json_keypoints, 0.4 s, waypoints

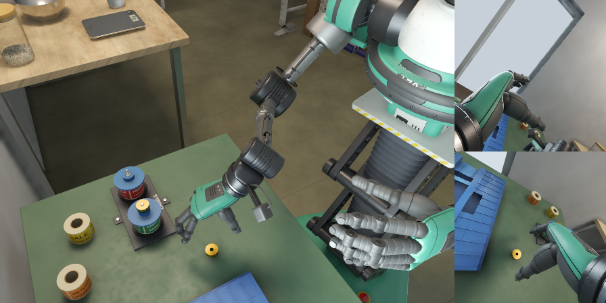R 569 -89 83, 0 2 -100, 87 -49 -1, 96, tips 15 -10 124, 24 103 125, 6 105 125, -10 40 66, -21 39 60. L 497 140 377, 41 -91 -2, -86 -38 -34, 96, tips 15 12 123, 21 -106 124, 4 -106 125, -13 -107 122, -28 -104 102. Camera 796 263 749, -43 -56 -71, -79 61 0
{"right": {"points": [570.0, -91.5, 203.4, 519.0, -60.6, 84.2, 620.0, -117.6, 82.6], "thumb": [15.3, -9.5, 123.9], "index": [23.8, 103.4, 125.1], "middle": [6.1, 105.0, 125.4], "ring": [-9.7, 40.3, 65.8], "little": [-21.2, 38.7, 59.5]}, "left": {"points": [447.7, 249.7, 379.9, 447.0, 118.3, 357.7, 546.9, 162.3, 396.9], "thumb": [15.0, 12.0, 123.1], "index": [21.1, -105.6, 124.2], "middle": [4.0, -106.2, 125.3], "ring": [-12.6, -106.9, 121.5], "little": [-28.1, -104.4, 102.2]}}

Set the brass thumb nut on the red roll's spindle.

{"right": {"points": [572.2, -89.0, 159.4, 534.8, -65.8, 40.0, 608.4, -107.3, 38.8], "thumb": [15.5, 9.7, 124.5], "index": [23.8, 85.7, 125.5], "middle": [6.0, 84.9, 125.4], "ring": [-9.7, 40.2, 65.7], "little": [-20.7, 38.7, 57.9]}, "left": {"points": [447.5, 249.6, 380.1, 446.8, 118.2, 357.7, 546.7, 162.3, 397.0]}}
